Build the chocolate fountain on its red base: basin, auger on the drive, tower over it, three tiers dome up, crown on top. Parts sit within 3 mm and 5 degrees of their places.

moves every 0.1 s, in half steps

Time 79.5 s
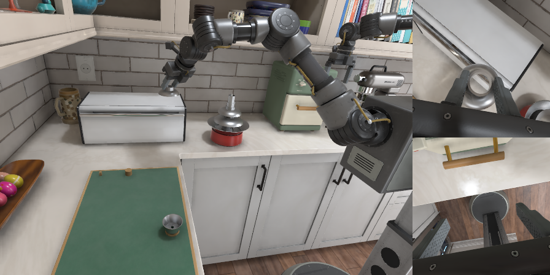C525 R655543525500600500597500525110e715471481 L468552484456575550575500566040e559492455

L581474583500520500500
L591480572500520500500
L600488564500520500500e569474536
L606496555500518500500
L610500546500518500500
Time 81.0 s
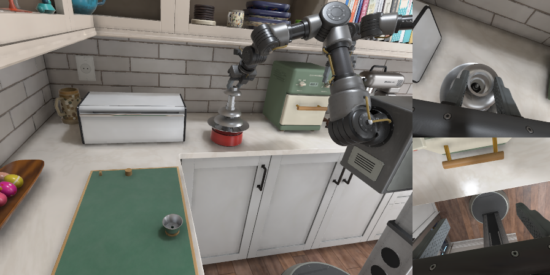C525 R656543525500600500597500525110e715471481 L536558518479574563595500532040e607484476

L500530498
L502512498
hold
hold
L500500500
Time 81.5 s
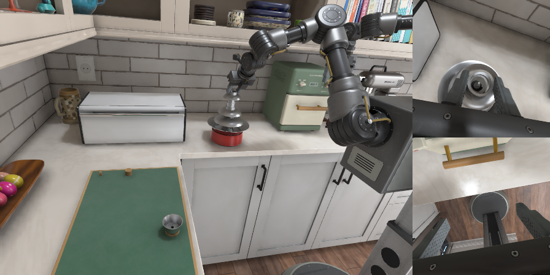C525 R656543525500600500597500525110e715471481 L536562518479574563595500532040e605485478

hold
hold
hold
L500500498
L500502498
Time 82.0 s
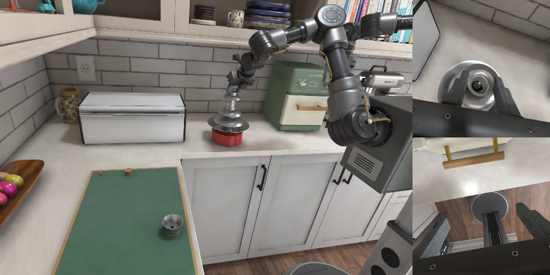C525 R655543525500600500597500525110e715471481 L535562518479574563595500532040e605486478

L498506500
L500510500
L500512500
L500510500
L500510500
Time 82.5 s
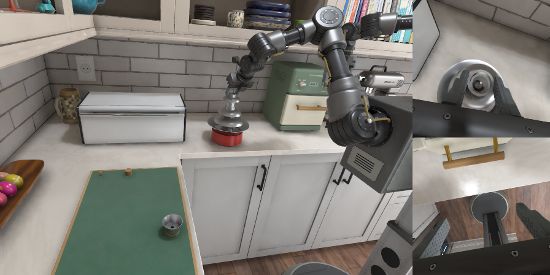C525 R655543525500600500597500525110e715471481 L535565518479574563595500532040e604487479

L502510498
L502510498
L500510500
L500510500
L500510500
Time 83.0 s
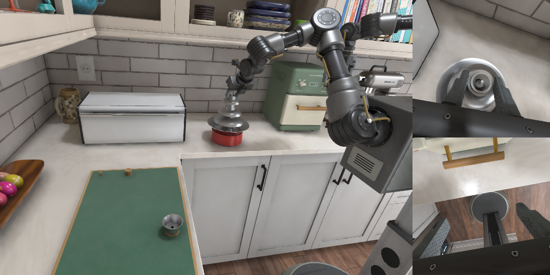C525 R655543525500600500597500525110e715471481 L535568518479574563595500532040e603488480

L502510500
L502510500
L500510500
L500510500
L500510500
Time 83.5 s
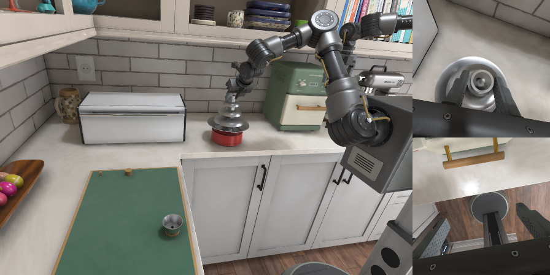C525 R655543525500600500597500525110e715471481 L535571518479574563595500532040e602489481

L500510500
hold
hold
hold
L500500500500500500500
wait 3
L500500500500500500519
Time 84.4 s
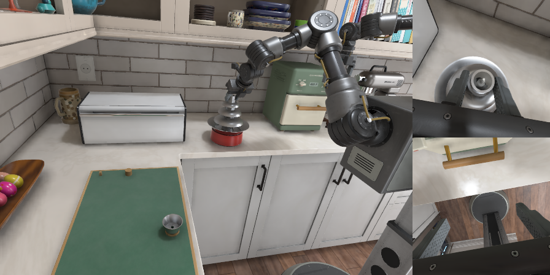C525 R655543525500600500597500525110e715471481 L535571518478574564595500532040e602490482

hold
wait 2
L500500500
hold
hold
L504496491500500500525
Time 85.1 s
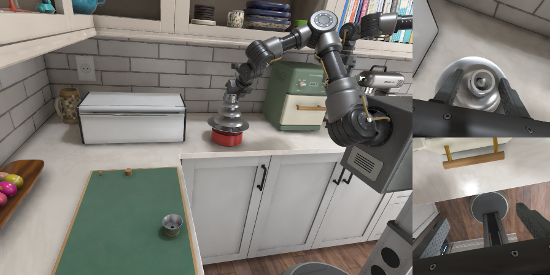C525 R655543525500600500597500525110e715471481 L535571518478574564595500532059e602490482

L509492477
L515482456
L517472437500498500500
L503470418500492500500
L483474403500484498500
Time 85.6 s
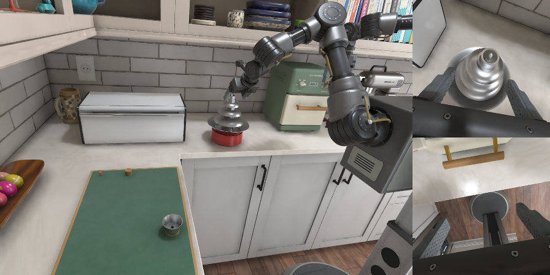C525 R656543525500600500597500525110e715471481 L537566503476574563593500536084e603484475

L458484401500478498500e471468451
L439492401498474498500e461476453
L430496403498470500500e456484458
L430494403500470500500
L432494402500470500500
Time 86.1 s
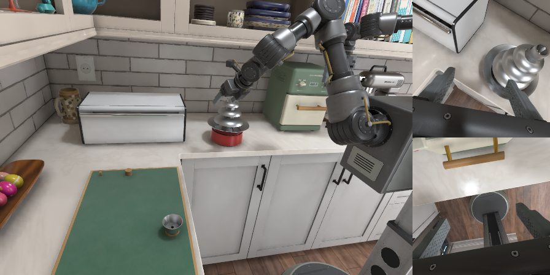C525 R655543525500600500597500525110e715471481 L521564479463574556583499556084e594478464

L436494401498470500500
L437500401498470500500
L441506400500470500500
L445514397500470500500
L448518395498468500500e452502459
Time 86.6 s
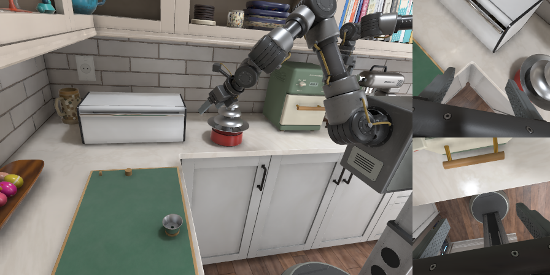C525 R655543525500600500597500525110e715471481 L506565453450575544565500576084e581477455

L454524391498468502500e450506458
L461528394500470502500
L465532395500472500500
L464536393500470500500
L469538394498470500500
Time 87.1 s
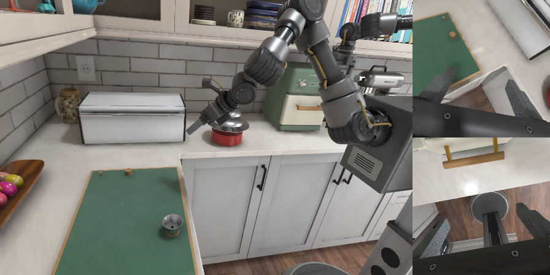C525 R655543525500600500597500525110e715471481 L496573426440574529543500590084e568480443

L471542394498472500500
L475544395500472500500e447524446
L479548394500472500500e445530444
L481548396500472500500e437548465
L483550395498474500500e434558469
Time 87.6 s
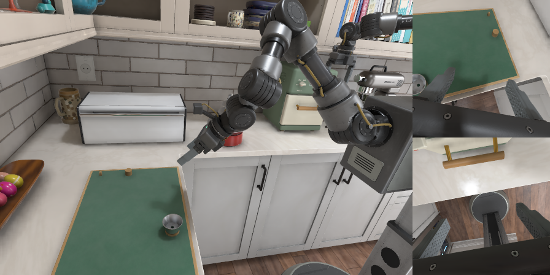C525 R656543525500600500597500525110e715471481 L490585400435575514521499598084e553488431

L484552399498474500500e442554459
L485554401498474502500e452548447
L488554398500474502500e447560456
L490554398500474500500e445572465
L491548410500476500500
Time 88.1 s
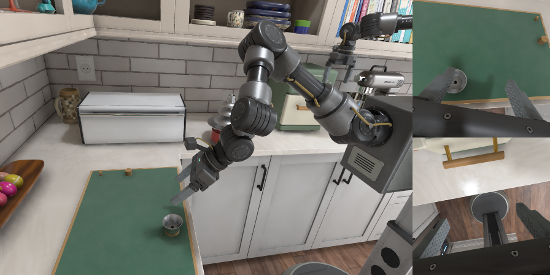C525 R655543525500600500597500525110e715471481 L487599374434575499499500600084e539503421

L492542426498480500500
L497530447498486500500
L499516466498492500500
L500506482
L501500494500498502500
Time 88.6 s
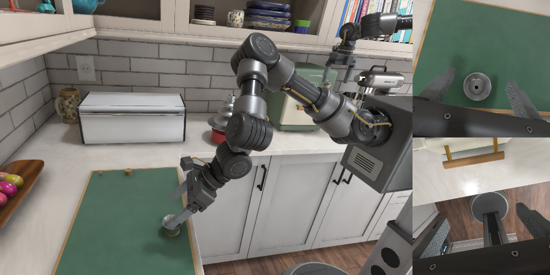C525 R655543525500600500597500525110e715471481 L486604364434575493490500599084e534511415

L500500500
hold
hold
L500508500500500500490
L500520498
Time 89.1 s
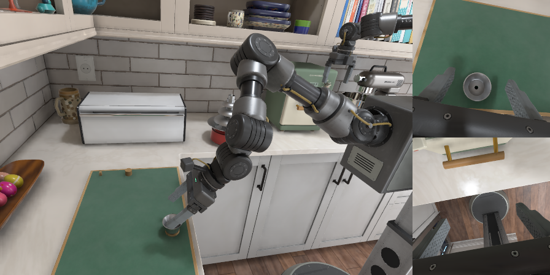C525 R655543525500600500597500525110e715471481 L485605364433574493489500599084e534512414

L500536498
L500544498
L500540498
L502528500
hold
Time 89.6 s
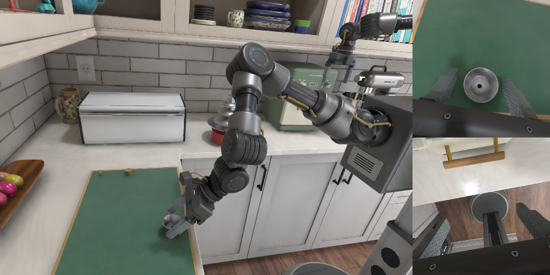C525 R655543525500600500597500525110e715471481 L485614363433574493489500599074e531517411

L502502502
hold
L500500500
hold
hold
L500498500500500500460
